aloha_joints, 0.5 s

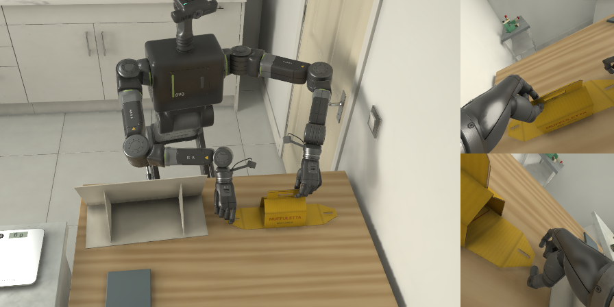R joints 71 8 -79 81 32 -88 77, 552 24 24, 0 -3 -100, 99 -15 1, 29, tips 16 17 107, 17 77 108, 6 43 74, -10 40 66, -22 39 60. L joints 97 54 -101 85 90 -44 28, 591 264 114, -2 -26 -97, -99 15 -2, 0, tips 17 -41 122, 17 -53 123, 6 -45 65, -10 -42 58, -22 -41 53. Torso joints 312. Base. Camera 1678 -385 1466, -68 24 -69, 29 95 5
[1.690, 0.949, -1.756, 1.489, 1.579, -0.760, 0.491, 0.00, 0.017, -0.041, 0.122, 0.017, -0.053, 0.123, 0.006, -0.045, 0.065, -0.010, -0.042, 0.058, -0.022, -0.041, 0.053, 1.239, 0.140, -1.370, 1.414, 0.553, -1.537, 1.345, 0.30, 0.016, 0.017, 0.107, 0.017, 0.077, 0.108, 0.006, 0.043, 0.074, -0.010, 0.040, 0.066, -0.022, 0.039, 0.060, 0.312, 0.000, 0.000, 0.000]

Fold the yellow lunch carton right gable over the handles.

[1.661, 0.940, -1.795, 1.481, 1.567, -0.710, 0.496, 0.00, 0.020, -0.070, 0.106, 0.023, -0.024, 0.106, 0.006, -0.045, 0.064, -0.010, -0.042, 0.057, -0.021, -0.041, 0.052, 1.236, 0.141, -1.371, 1.409, 0.555, -1.537, 1.344, 0.30, 0.016, 0.017, 0.106, 0.017, 0.077, 0.108, 0.006, 0.043, 0.074, -0.010, 0.040, 0.065, -0.021, 0.039, 0.060, 0.313, 0.000, 0.000, 0.000]
